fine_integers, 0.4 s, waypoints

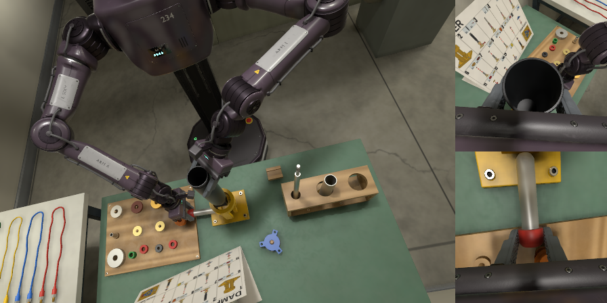R 532 -170 742, 22 16 -96, 97 -10 21, 35. L 552 -33 1064, 35 -65 -67, -88 -47 0, 59. Base. Camera 816 132 1745, -44 -8 -89, 25 95 -21
53224,-17004,74185,22654,20875,4244,3542,55192,-3282,106370,21829,-13079,9721,5884,0,0,0

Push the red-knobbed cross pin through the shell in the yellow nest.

53192,-16990,74265,22634,20890,4236,0,55126,-3220,102440,21822,-13068,9696,4866,-2,2,0
